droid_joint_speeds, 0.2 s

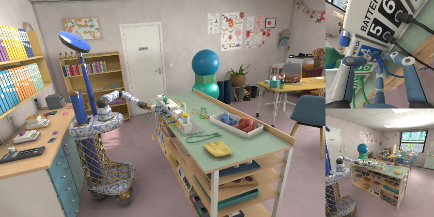R joints -67 88 -67 114 -10 -47 -95, 673 110 905, 89 5 -46, -46 -4 -89, 26, tips 0 -21 146, 18 10 146, -19 10 146. Torso joints 584. Base. Camera 289 -1734 1660, 20 91 -36, 97 -24 -8

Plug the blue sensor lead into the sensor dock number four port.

[0.00, 0.00, 0.00, 0.00, 0.00, 0.00, 0.00, 0.81, 0.000, 0.000, 0.000, 0.000, 0.000, 0.000, 0.000, 0.000, 0.000, 0.000, 0.000, 0.000, 0.00]
